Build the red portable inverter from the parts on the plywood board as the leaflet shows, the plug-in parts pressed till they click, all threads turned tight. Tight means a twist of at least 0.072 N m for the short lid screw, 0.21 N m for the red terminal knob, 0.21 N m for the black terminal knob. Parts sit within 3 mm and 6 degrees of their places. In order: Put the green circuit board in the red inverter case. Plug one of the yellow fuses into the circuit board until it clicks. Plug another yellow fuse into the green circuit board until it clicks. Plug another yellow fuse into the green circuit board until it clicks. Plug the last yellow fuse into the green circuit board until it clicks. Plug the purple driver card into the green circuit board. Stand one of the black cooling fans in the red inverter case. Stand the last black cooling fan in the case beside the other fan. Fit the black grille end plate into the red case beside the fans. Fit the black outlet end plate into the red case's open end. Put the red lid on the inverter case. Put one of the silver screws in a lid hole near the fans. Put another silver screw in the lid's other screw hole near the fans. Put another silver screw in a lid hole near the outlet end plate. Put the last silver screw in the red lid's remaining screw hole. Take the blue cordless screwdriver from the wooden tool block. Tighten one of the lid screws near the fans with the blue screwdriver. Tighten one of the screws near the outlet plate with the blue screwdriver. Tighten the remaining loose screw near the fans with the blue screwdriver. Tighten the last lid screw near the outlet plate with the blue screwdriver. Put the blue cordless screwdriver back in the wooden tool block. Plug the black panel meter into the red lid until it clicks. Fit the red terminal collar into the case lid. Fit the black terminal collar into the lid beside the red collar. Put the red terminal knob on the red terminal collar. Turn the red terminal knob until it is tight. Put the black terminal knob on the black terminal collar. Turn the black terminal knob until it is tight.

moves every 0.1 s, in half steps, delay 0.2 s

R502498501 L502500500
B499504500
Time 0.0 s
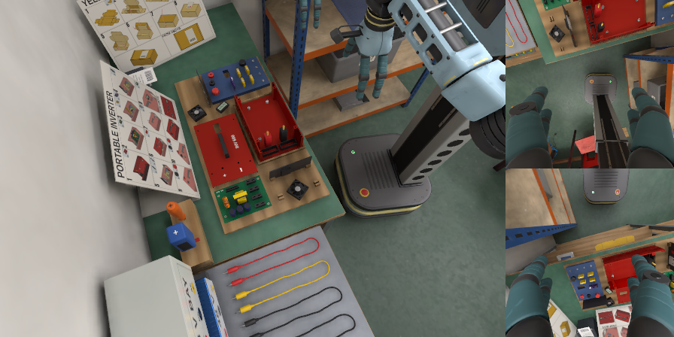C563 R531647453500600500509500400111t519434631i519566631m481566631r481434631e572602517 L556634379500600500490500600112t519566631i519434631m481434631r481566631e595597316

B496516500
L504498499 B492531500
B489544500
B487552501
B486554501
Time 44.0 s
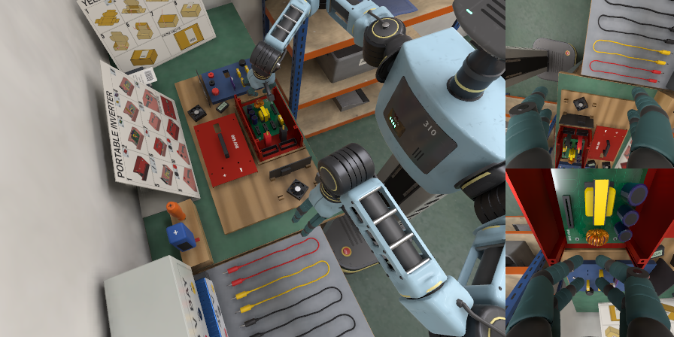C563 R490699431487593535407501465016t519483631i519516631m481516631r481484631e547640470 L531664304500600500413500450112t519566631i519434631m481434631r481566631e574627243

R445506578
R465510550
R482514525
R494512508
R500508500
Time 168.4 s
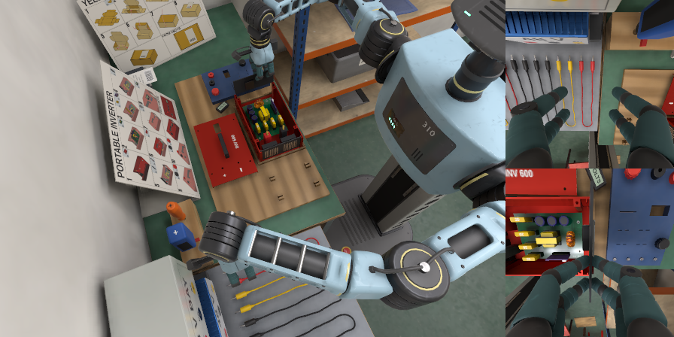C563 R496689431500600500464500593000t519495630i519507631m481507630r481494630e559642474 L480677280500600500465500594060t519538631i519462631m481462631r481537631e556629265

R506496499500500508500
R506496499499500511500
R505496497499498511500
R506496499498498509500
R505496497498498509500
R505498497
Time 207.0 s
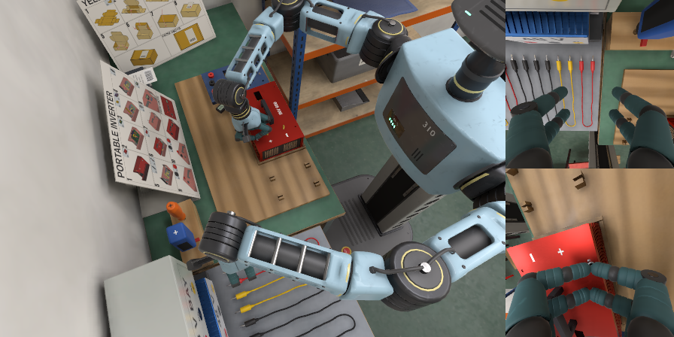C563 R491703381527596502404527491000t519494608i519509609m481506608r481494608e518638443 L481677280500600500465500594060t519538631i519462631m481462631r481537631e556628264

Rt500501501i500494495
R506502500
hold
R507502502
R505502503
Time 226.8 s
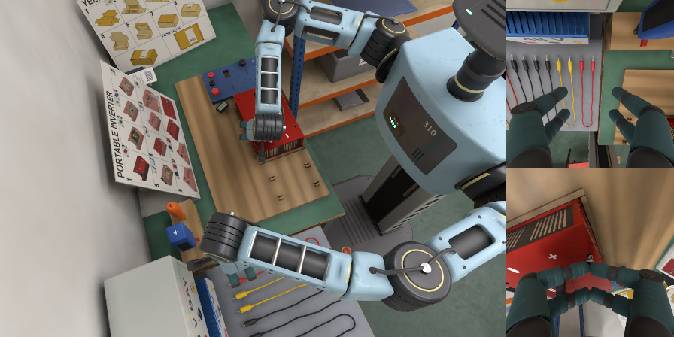C563 R492699381485585550401485495000t519493610i519507609m481506609r481494609e511629426 L481677279500600500465500594060t519538631i519462631m481462631r481537631e556628264

R508498500t500503497i500495496
hold
R506498500
hold
R504500501
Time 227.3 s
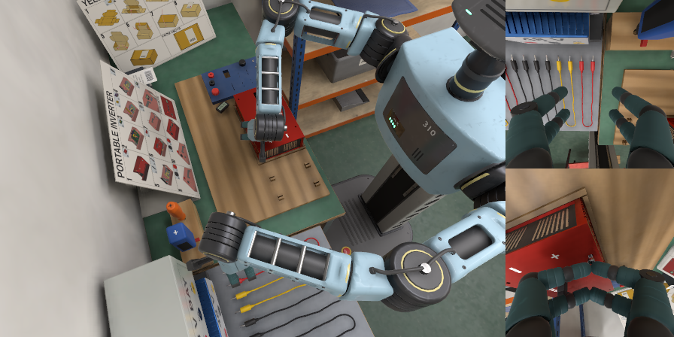C563 R492699381485585550401485495000t519495608i519509611m481506609r481494609e511629426 L480677279500600500465500594060t519538631i519462631m481462631r481537631e556628264

hold
R502502500t500501499i500494495
hold
R500502500
hold
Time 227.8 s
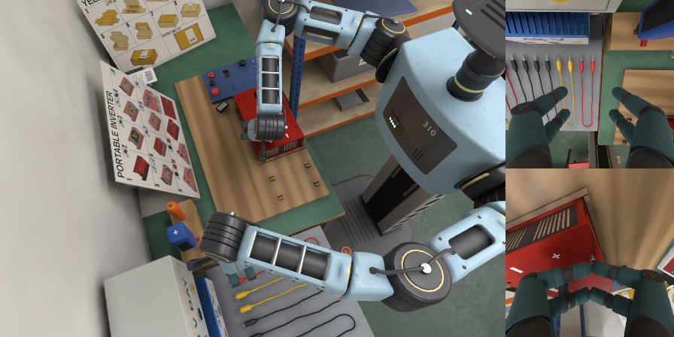C563 R493699381485585550401485495000t519495608i519509611m481506609r481494609e511629426 L480677279500600500465500594060t519538631i519462631m481462631r481537631e556628264

hold
R502502501
hold
Rt500502500i500494495
hold
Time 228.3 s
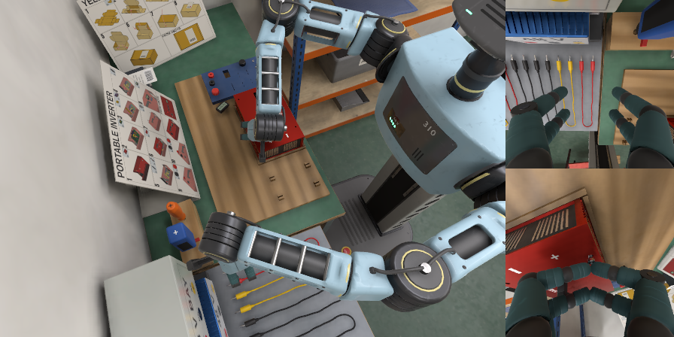C563 R492699381485585550401485495000t519494608i519509610m481506609r481494609e511629426 L480677279500600500465500594060t519538631i519462631m481462631r481537631e556628264

hold
R502500500
Rt500502499i500496498
R500498498
hold
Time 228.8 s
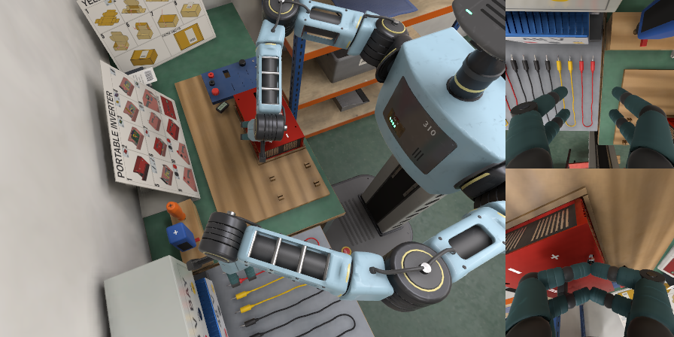C563 R492700382485585550401485495000t519494609i519508609m481506609r481494609e511629426 L481677280500600500465500594060t519538631i519462631m481462631r481537631e556628264

hold
Ri500497498m500497499r500503499
R500500500t500501499r500502499
hold
hold
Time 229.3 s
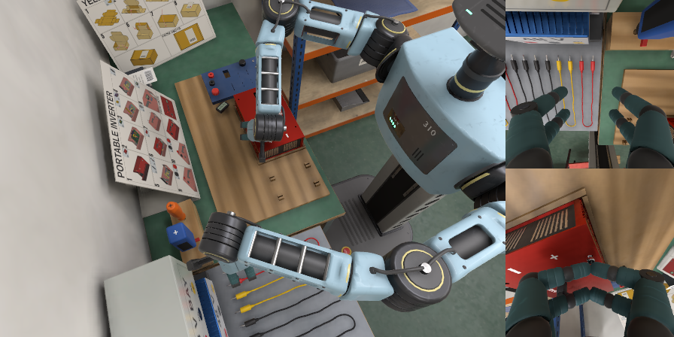C563 R492699381485585550401485495000t519494609i519508609m481506609r481494609e511629426 L481677279500600500465500594060t519538631i519462631m481462631r481537631e556628264

Rr500503498
hold
R502502501
hold
hold
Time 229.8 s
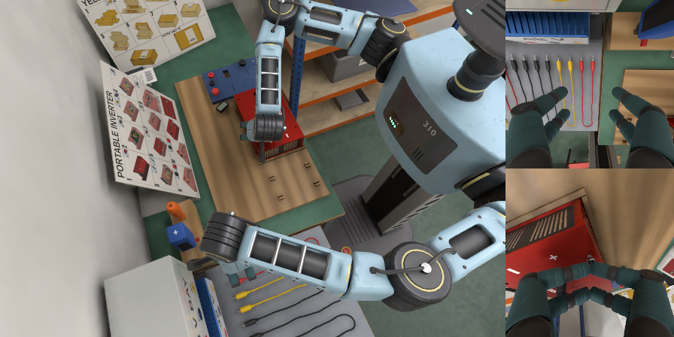C563 R492699381485585550401485495000t519494608i519508609m481506609r481494609e511629426 L481677279500600500465500594060t519538631i519462631m481462631r481537631e556628264

R502502500
R502504500m500497498
hold
Rt500502499m500496497r500504497
Ri500496498
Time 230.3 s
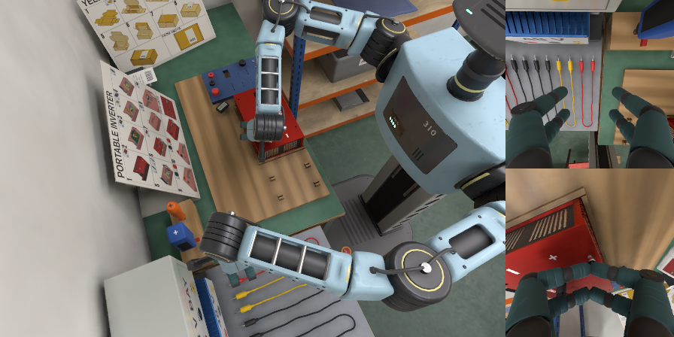C563 R492700382485585550401485495000t519494608i519508609m481506609r481494609e511629426 L481677280500600500465500594060t519538631i519462631m481462631r481537631e556628264

hold
hold
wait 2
R502502501
hold
R504502501
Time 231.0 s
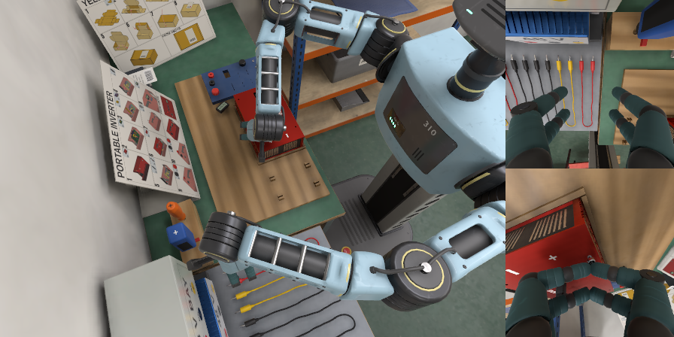C563 R492700382485585550401485495000t519495608i519508609m481506609r481494609e511630426 L481677280500600500465500594060t519538631i519462631m481462631r481537631e556628264

R504502501
R505502503
hold
hold
hold
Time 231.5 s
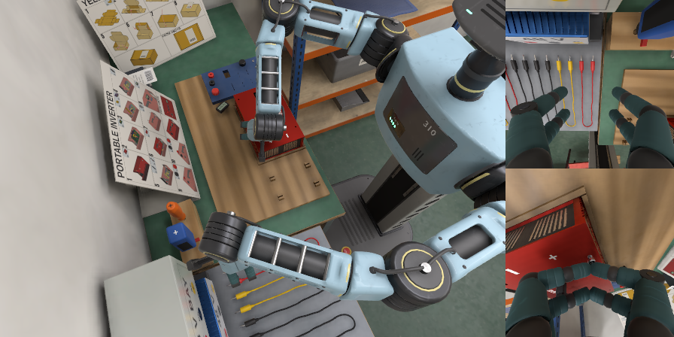C563 R492700382485585550401485495000t519495608i519508609m481506609r481494609e511630427 L481677280500600500465500594060t519538631i519462631m481462631r481537631e556628264

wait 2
R506500499
R506500500
hold
R506502500t500501500i500497498m500498498r500503498
R508502500
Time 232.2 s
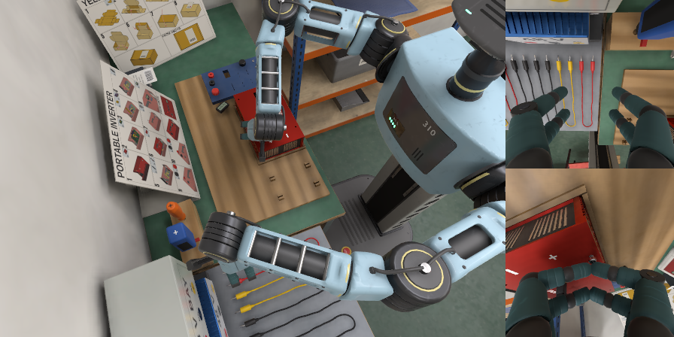C563 R492700382485585550401485495000t519495608i519508609m481506609r481494609e511630427 L480677280500600500465500594060t519538631i519462631m481462631r481537631e556628264

Rr500502498
R508502500
hold
Rr500502499
Rm500498499
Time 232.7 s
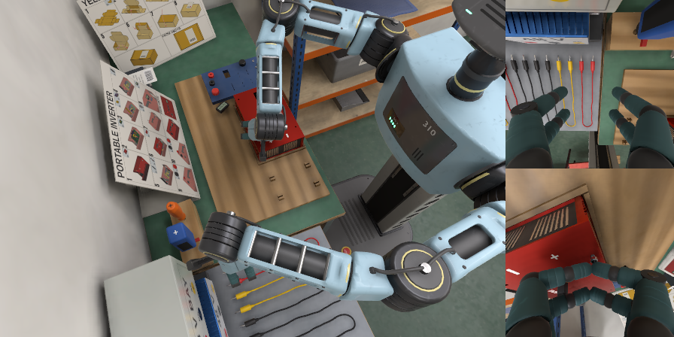C563 R493700382484585550401485495000t519495608i519509609m481506609r481494609e511630427 L480677280500600500465500594060t519538631i519462631m481462631r481537631e556628264

hold
Rm500499499
Rr500502498
R504496499
R504492499e501488496
R504486499495498497500r500501499e504490507
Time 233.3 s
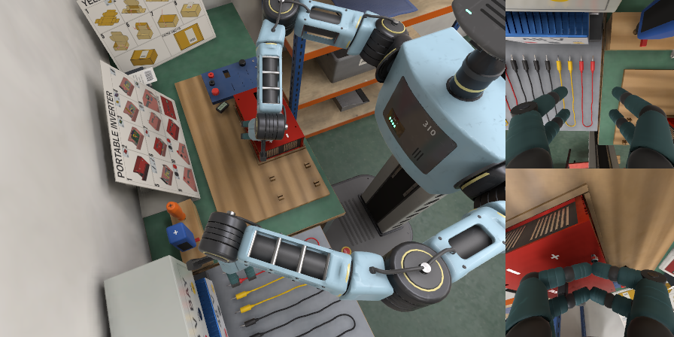C563 R493700382485585550401485496000t519495608i519509609m481507609r481494609e511630427 L480677280500600500465500594060t519538631i519462631m481462631r481537631e556628264

R504478499491500496500e508486515
R502472501480500493500e514496540
R501468504471500493500e521496552
R501466504467500490500t500500499
R501460504467500490500
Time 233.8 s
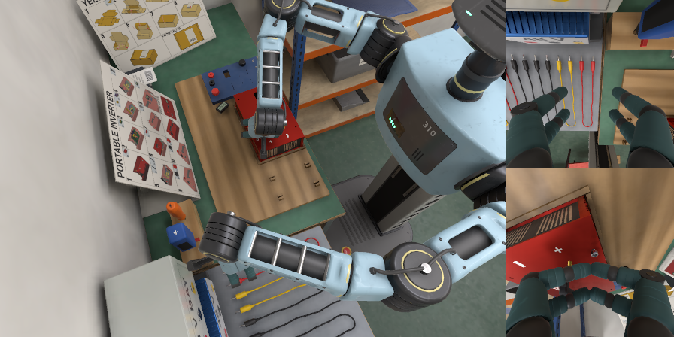C563 R493697382486588545401487496000t519495608i519508609m481507609r481493609e513628430 L481677279500600500465500594060t519538631i519462631m481462631r481537631e556628264

R500436502475500492500t500497500i500500499m500501499r500499499
R502412501t500493501i500505500m500507500r500493500
R502410500t500490501i500508500m500510500r500490500
R504428499r500491501
R502458500i500505500
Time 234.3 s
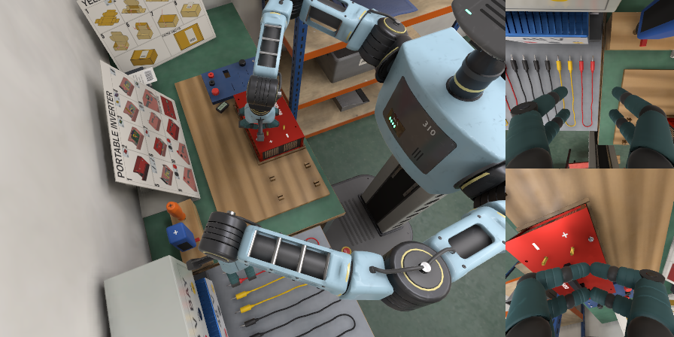C563 R493684383492596525400492498003t519490609i519510609m481510609r481490608e519625442 L480677280500600500465500594060t519538631i519462631m481462631r481537631e556628264

R502480500
hold
Rr500501500
Rm500499500r500501500
B499501500
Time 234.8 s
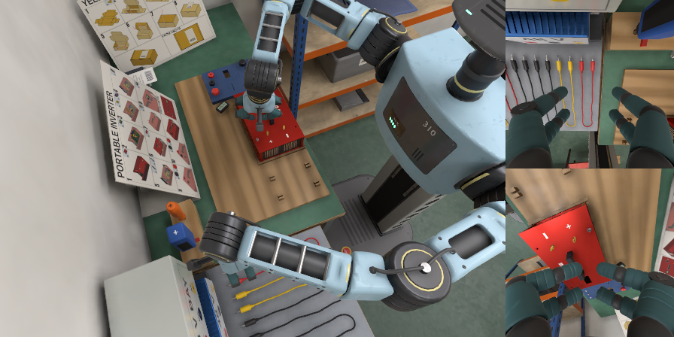C563 R493677382492596526400492498015t519484609i519516609m481517609r481483609e519623442 L480677280500600500465500594060t519538631i519462631m481462631r481537631e556628264

B492505501
B479513503
B466521505
B459525506
B460524506
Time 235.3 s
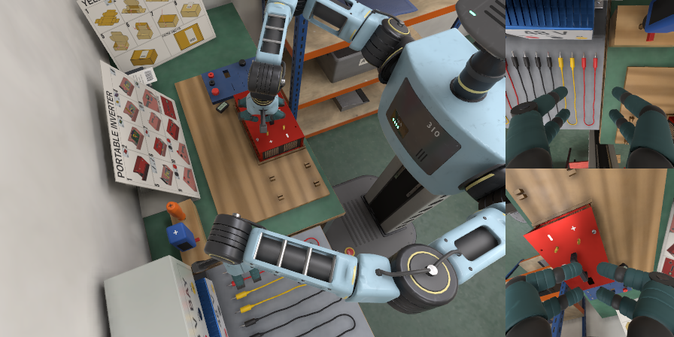C563 R500677380492596526400493497015t519484609i519516609m481516609r481484609e527623439 L488677277501600499464501593060t519538631i519462631m481462631r481537631e565628261

B470519504
B485510502
hold
hold
hold
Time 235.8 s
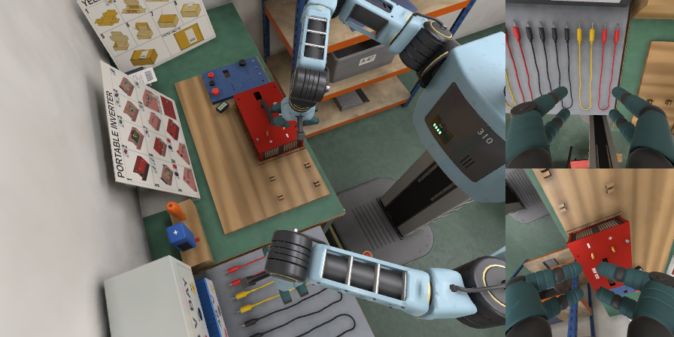C563 R517676375491596526400492496015t519484609i519516609m481516609r481484609e540623435 L507676272499600500463500593060t519538631i519462631m481462631r481537631e580628259

hold
hold
hold
hold
hold
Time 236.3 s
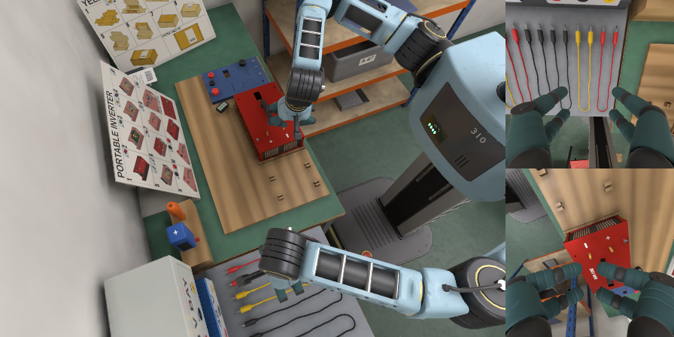C563 R516676375491596526400492496015t519484609i519516609m481516609r481484609e540623435 L505676272500600500463500593060t519538631i519462631m481462631r481537631e580628258

hold
hold
hold
hold
R498508523498514500500
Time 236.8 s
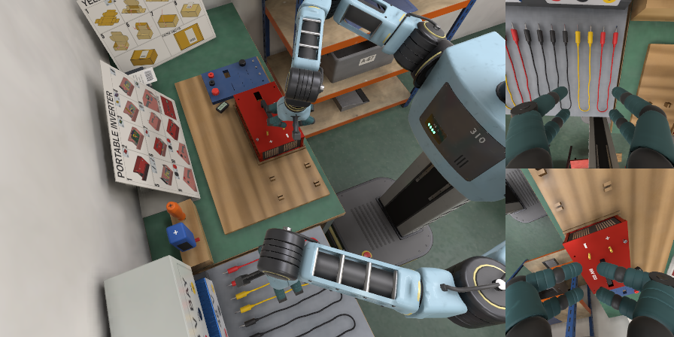C563 R515677375491596526400492496015t519484609i519516609m481516609r481484609e540623435 L505677272500600500463500593060t519538631i519462631m481462631r481537631e580628259

R490518552495532503500
R482532591491556506500
R476540619489572507500
R474546636488584509500
R471548641488588509500
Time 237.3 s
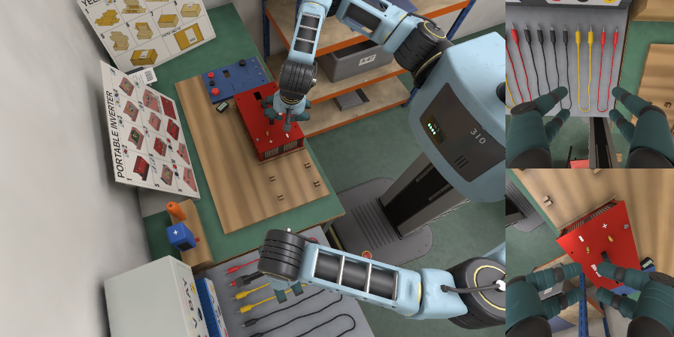C563 R513680385495597524402491517015t519484609i519516609m481516609r481484609e543626441 L505677272500600500463500593060t519538631i519462631m481462631r481537631e580628259

R472550643488588509500
R472550643490588509500
R472550643490588509500
R472550643490588509500
R472550643488588509500
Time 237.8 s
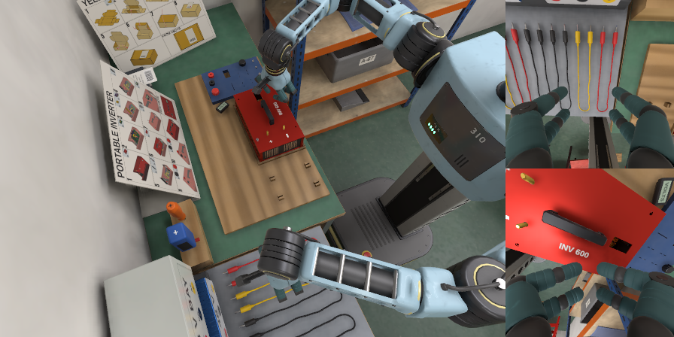C563 R506692418503599514438491578015t519484609i519516609m481516609r481484609e563638461 L505677272500600500463500593060t519538631i519462631m481462631r481537631e580628259

R472550643488588509500
R474550643488588511500
R476552634490584511500
R482552601494564508500
R489550563497538505500
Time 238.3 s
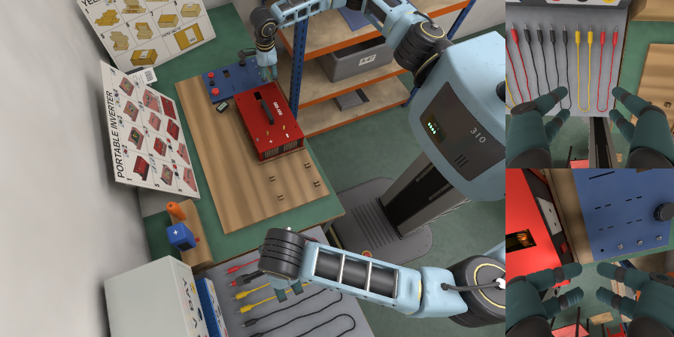C563 R500703446503600503492497600015t519484609i519516609m481516609r481484609e572641465 L505677272500600500463500593060t519538631i519462631m481462631r481537631e580628259

R494538526499516504500
R498526509501506504500
R502514500
R502506500
hold
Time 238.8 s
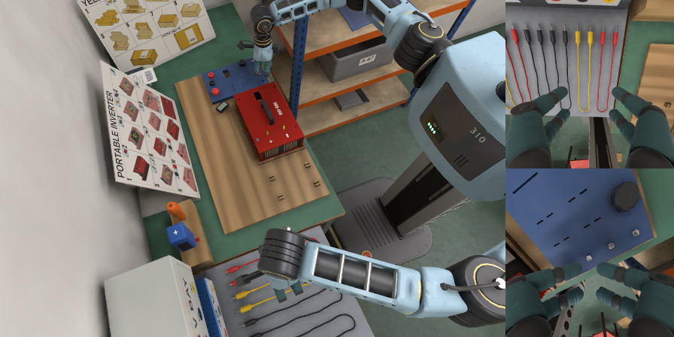C563 R498712457500600500516500599015t519484609i519516609m481516609r481484609e573642466 L505677272500600500463500593060t519538631i519462631m481462631r481537631e580628259

hold
hold
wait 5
R503512497
R503524495
R503530497
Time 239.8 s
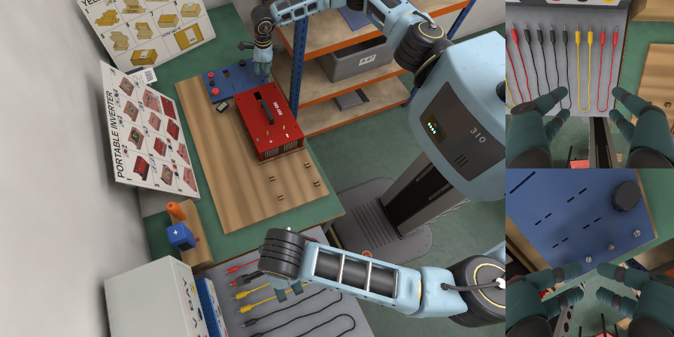C563 R498712457500600500516500599015t519484609i519516609m481516609r481484609e573642466 L505677272500600500463500593060t519538631i519462631m481462631r481537631e580628259

R503524497
R504516499
R504508499t500505500i500495500m500495500r500505500
hold
R504502499t500505500r500505500
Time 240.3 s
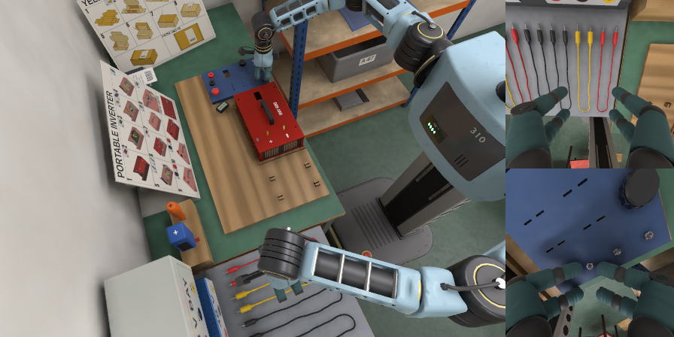C563 R498718456500600500516500599015t519484609i519516609m481516609r481484609e572642465 L505677272500600500463500593060t519538631i519462631m481462631r481537631e580628259

R502502500t500505500i500495500m500495500r500505500
Rt500504500i500496500m500495500r500505500
Rt500504501i500496501m500495500r500505500
Rt500498501i500501501m500495500r500505500
Rt500500499i500499499m500499499r500501499
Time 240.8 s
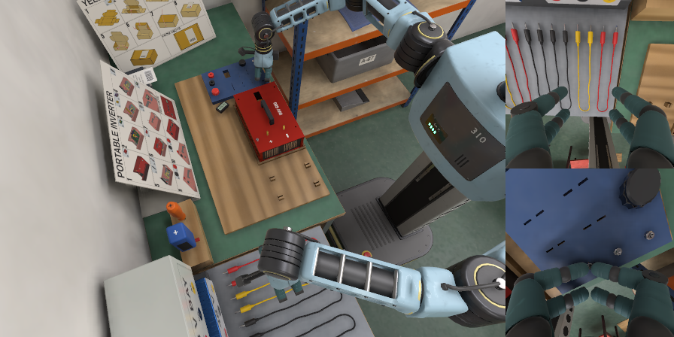C563 R498718456500600500516500599001t519492609i519509609m481508609r481492609e572642465 L505677272500600500463500593060t519538631i519462631m481462631r481537631e580628259

Rt500502498i500496497m500498497r500502497
hold
Rr500503497
R504496499i500497499
R504490499
R504484499
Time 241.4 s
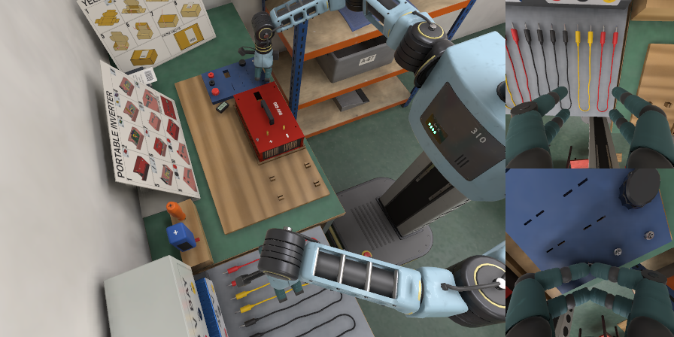C563 R498718456499600500516500599000t519492607i519508607m481507608r481494608e572642465 L505677272500600500463500593060t519538631i519462631m481462631r481537631e580628259

R502478500
R504472499
R503462497
R503438495
R506416490500496498500
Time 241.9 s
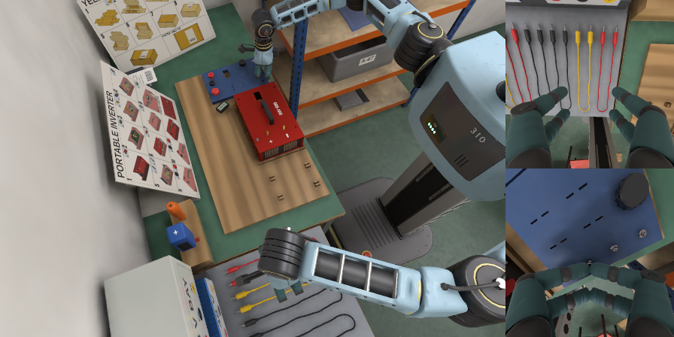C563 R498714456500600500516500599000t519492608i519508608m481507607r481494608e573642466 L505677272500600500463500593060t519538631i519462631m481462631r481537631e580628259

R516416467500480498500
R527432435500462498500
R541460399500440500500
R551482376500426500500
R558494362500418498500
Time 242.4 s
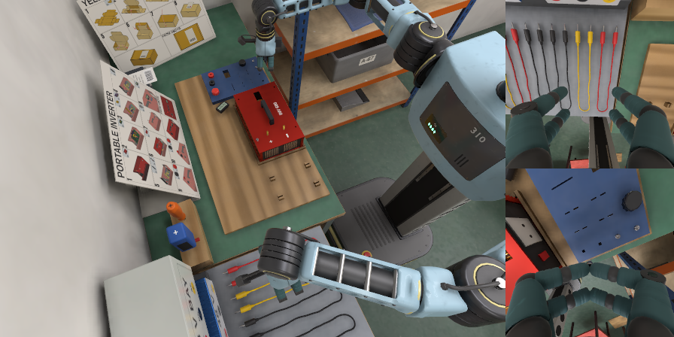C563 R501699450500600500503500600000t519492608i519508608m481507607r481494608e576642467 L505677272500600500463500593060t519538631i519462631m481462631r481537631e580628259

R561498357500416498500
R561500355500416498500
R561500355498416499500
R561500355498416499500
R560500361498418499500
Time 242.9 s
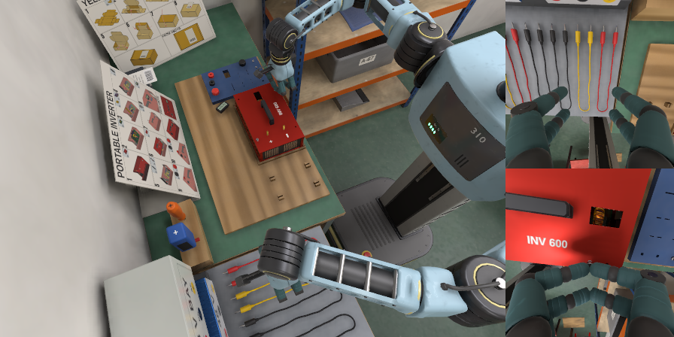C563 R513698418499600501441498581000t519492608i519508608m481507607r481494608e573641466 L505677272500600500463500593060t519538631i519462631m481462631r481537631e580628259

R552502380498428499500
R542506405498442499500
R527510442498464499500e464492478 Le500502502
R516512471
R506510490
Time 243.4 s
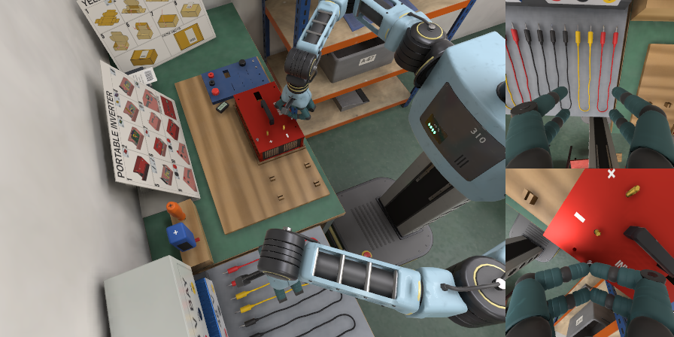C563 R522699395499600501411499545000t519492608i519508608m481507607r481494608e563640461 L505677272500600500463500593060t519538631i519462631m481462631r481537631e580628259

hold
hold
hold
hold
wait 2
R505500497
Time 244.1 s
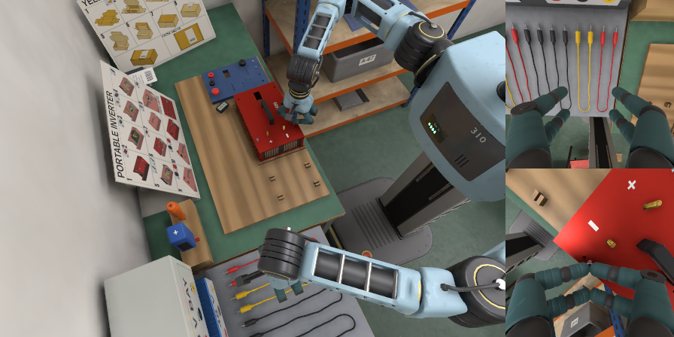C563 R523701393500600500409500542000t519492608i519508608m481507607r481494608e561639460 L505677272500600500463500593060t519538631i519462631m481462631r481537631e580628259

R507502494
R508502490
R508502490
R506502492
R507502494
hold
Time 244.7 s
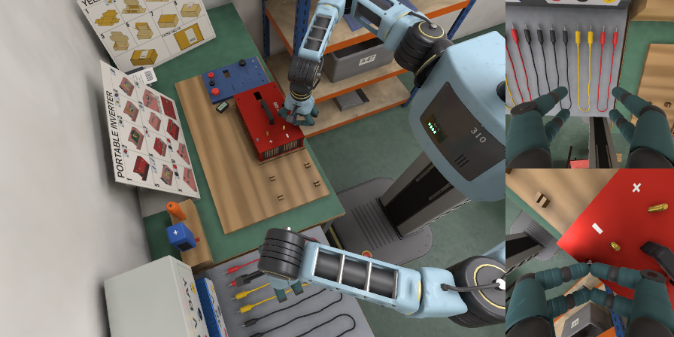C563 R524701391500600500409500541000t519492608i519508608m481507607r481494608e560639459 L505677272500600500463500593060t519538631i519462631m481462631r481537631e580628259

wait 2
R502500500
R502502500
R502502501
R504502501
R504502501
